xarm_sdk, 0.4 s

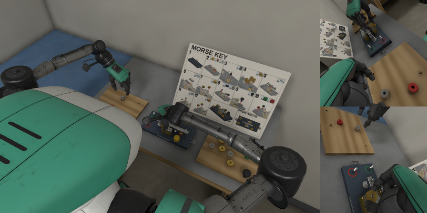R 461 9 68, 0 0 -100, 75 66 0, 8, tips 15 31 124, 15 64 125, 6 44 67, -10 40 59, -21 41 54. L 542 268 78, 0 0 -100, 3 100 0, 32, tips 15 -15 124, 15 -79 126, 6 -44 74, -10 -40 66, -21 -39 59. Base. Camera -45 -220 849, 58 28 -77, 44 -90 1
right.set_servo_cartesian([461.3, 8.8, 68.4, -179.8, 0.1, 131.3])
right.set_gripper_position(70)
right.move_thumb(15.1, 31.0, 123.6)
right.move_index(15.2, 64.1, 125.0)
right.move_middle(6.3, 43.7, 66.9)
right.move_ring(-9.8, 40.0, 59.4)
right.move_little(-21.0, 40.6, 53.6)
left.set_servo_cartesian([541.7, 268.1, 77.7, 180.0, -0.2, 178.2])
left.set_gripper_position(284)
left.move_thumb(15.1, -14.6, 124.3)
left.move_index(15.3, -79.5, 125.5)
left.move_middle(6.4, -43.8, 74.3)
left.move_ring(-10.4, -40.1, 66.4)
left.move_little(-21.0, -39.4, 59.4)
base.move(0.0, 0.0, 0.0)

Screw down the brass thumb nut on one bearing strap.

right.set_servo_cartesian([460.5, 8.9, 69.1, -179.8, 0.1, 128.2])
right.set_gripper_position(0)
right.move_thumb(20.2, 67.6, 105.5)
right.move_index(23.5, 26.1, 105.0)
right.move_middle(6.4, 43.7, 62.9)
right.move_ring(-9.9, 41.0, 57.3)
right.move_little(-21.3, 41.7, 51.0)
left.set_servo_cartesian([541.4, 268.0, 77.9, 180.0, -0.2, 178.2])
left.set_gripper_position(287)
left.move_thumb(14.9, -14.4, 124.3)
left.move_middle(6.4, -43.8, 74.4)
left.move_ring(-10.4, -40.1, 65.9)
left.move_little(-20.8, -39.4, 59.4)
base.move(0.0, -0.2, 0.0)
